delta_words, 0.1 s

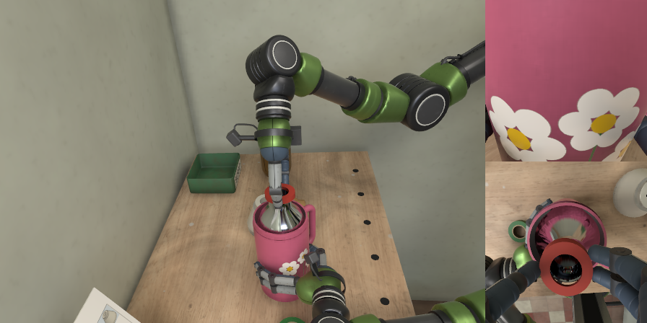R 21 420 540, 0 100 0, 13 0 99, 45, tips 0 -32 145, 12 29 146, -12 30 147. L 23 607 540, -51 18 84, 85 0 52, 104, tips 0 59 146, 12 -62 146, -12 -62 146. Camera 686, -6 54 84, 99 11 0

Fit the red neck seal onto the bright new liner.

R down 7 tipaway 0 close 3t500502500i500498500m500499500 L right 0 tipaway 0 close 15t500456496i500539500m500540500
